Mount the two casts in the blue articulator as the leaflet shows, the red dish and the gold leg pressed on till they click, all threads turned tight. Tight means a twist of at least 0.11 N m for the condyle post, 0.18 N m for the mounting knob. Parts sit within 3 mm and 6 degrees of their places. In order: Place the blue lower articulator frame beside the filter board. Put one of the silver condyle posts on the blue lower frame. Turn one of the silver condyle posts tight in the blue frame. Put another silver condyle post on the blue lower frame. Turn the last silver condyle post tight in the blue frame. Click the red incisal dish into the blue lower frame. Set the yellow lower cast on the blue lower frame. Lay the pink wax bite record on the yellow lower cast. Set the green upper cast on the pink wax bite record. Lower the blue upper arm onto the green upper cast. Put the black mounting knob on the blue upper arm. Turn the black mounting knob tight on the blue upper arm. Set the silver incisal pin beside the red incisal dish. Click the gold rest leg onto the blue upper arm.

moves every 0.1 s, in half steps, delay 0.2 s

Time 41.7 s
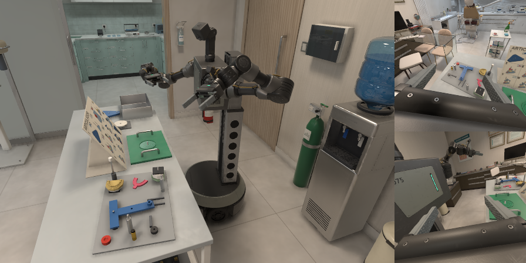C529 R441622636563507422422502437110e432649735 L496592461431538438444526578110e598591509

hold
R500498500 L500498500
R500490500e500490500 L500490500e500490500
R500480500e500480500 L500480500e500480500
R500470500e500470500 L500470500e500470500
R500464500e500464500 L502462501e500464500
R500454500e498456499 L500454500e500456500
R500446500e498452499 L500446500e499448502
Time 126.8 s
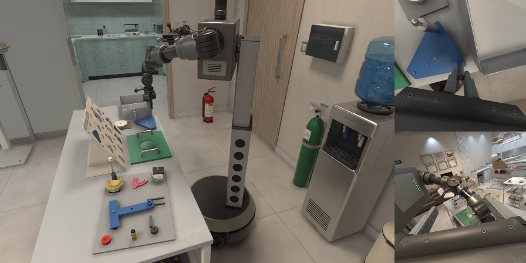C529 R450559662480508402402502520110e525579735 L420669630500600500529500596016e443568582

L496502500502610500500
L498502500502610500500e498504500
L498502500500608500500
L498502502500610500500e502504500
L498502502502610500500e500506498
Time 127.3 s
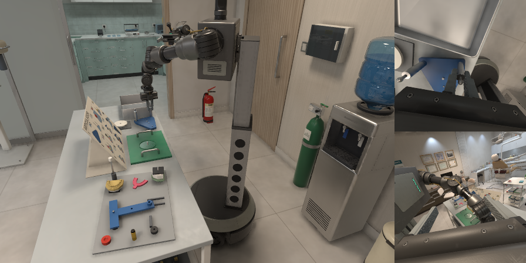C529 R451559662480508402402502520110e525579735 L419669629500600500595500530016e443568581

L500502502502612500500
L500502502502610500500e498496500
L500502502500608500500
L500502500500602500500
L500502500502568500500e496496500
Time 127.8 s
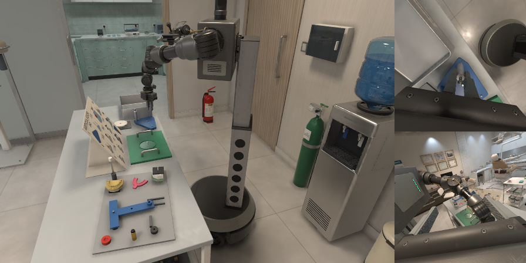C529 R450559662480508402402502520110e525579735 L419669629500600500579500439016e443568582

L502502500500526500500
hold
hold
hold
L502502500500500500512
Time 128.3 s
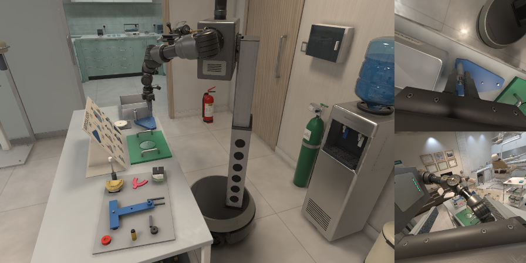C529 R450559662480508402402502520110e526579735 L419669629500600500549500413016e443567582

hold
hold
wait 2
L502498498
L502496498500476500500
L500496498500434500500
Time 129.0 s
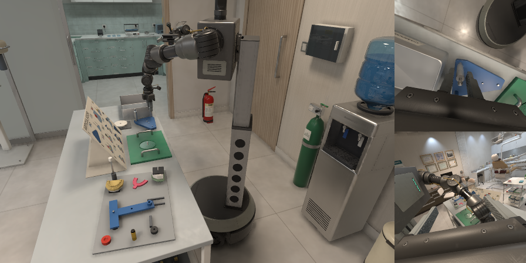C529 R450559662480508402402502520110e526579735 L419669630500600500549500413028e443567582

L500500500500402500500
L500502500500390500500
L500500500500390500500
L500500498500390500500
L500500498500390500500
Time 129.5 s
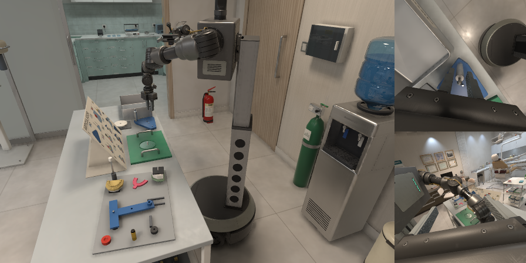C529 R450559662480508402402502520110e526579735 L420669630500600500589500454028e443570581

L500500498500388500500
L500500500500390500500
L500500500500392500500
L500500500500392500500
L500500498500390500500
